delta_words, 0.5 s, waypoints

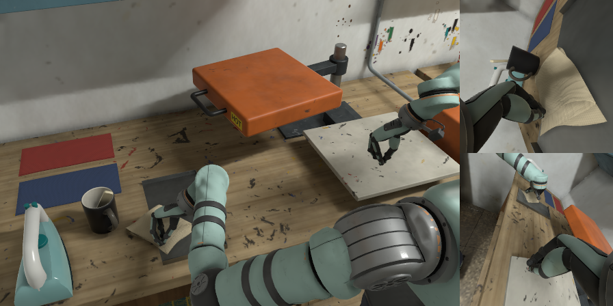R 362 655 813, 10 99 -3, -95 11 28, 0, tips 9 36 104, 18 40 105, 3 43 105. L -172 813 706, -18 93 -34, 98 12 -17, 0, tips 10 -37 104, 17 -38 104, 3 -41 106. Camera 832, -1 61 79, 100 1 0

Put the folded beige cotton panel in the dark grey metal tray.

R right 0t501503498i499499499m500498500 L right 12 away 6 tipaway 1 ccw 4t505489497i500507497m501506497
